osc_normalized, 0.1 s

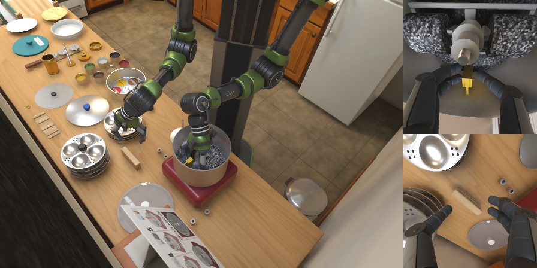R 468 -345 132, 0 0 -100, -23 97 0, 65, tips 0 -42 145, 12 41 146, -12 41 146. L 546 -77 183, 18 -20 -96, 61 79 -5, 27, tips 0 23 146, 12 -21 146, -12 -22 146. Base. Camera 1082 37 1064, -60 -9 -79, -22 97 5

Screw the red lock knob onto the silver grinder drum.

[-0.032, -0.032, 0.001, -0.005, -0.010, -0.069, 0.06, 0.000, 0.033, 0.000, 0.000, -0.036, 0.000, 0.000, -0.028, 0.000, 0.004, 0.004, 0.045, 0.000, 0.000, 0.000, 0.56, 0.000, 0.000, 0.000, 0.000, 0.000, 0.000, 0.000, 0.000, 0.000, 0.000, 0.000, 0.000]
